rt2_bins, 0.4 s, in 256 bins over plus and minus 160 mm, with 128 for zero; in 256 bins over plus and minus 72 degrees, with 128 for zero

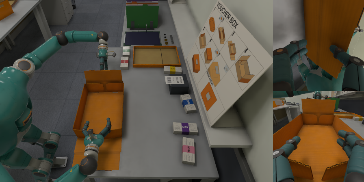R 561 -61 89, -2 99 -14, 100 3 9, 91, tips 0 -54 146, 12 55 147, -12 54 147. L 545 293 119, 2 -76 -64, 2 -64 76, 54, tips 0 36 145, 12 -35 147, -12 -35 147. Base. Camera 772 -595 871, -1 70 -72, 100 1 -1

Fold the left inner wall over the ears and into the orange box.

0 128 128 128 128 128 128 67 128 128 128 128 128 128 128 128 128 129 89 110 146 129 128 145 128 128 128 128 128 128 128 128 128 128 128 128
